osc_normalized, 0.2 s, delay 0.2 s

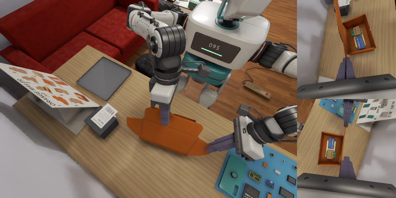R 575 -19 284, 27 22 -94, 94 17 31, 0. L 545 165 185, 33 -35 -88, -94 -18 -28, 2. Base. Camera 741 20 735, -40 -25 -88, -53 85 0

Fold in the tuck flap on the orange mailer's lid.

[-0.082, 0.015, -0.015, 0.000, 0.000, 0.000, 1.00, 0.000, 0.000, 0.000, 0.000, 0.000, 0.000, 1.00, 0.000, 0.000, 0.000]
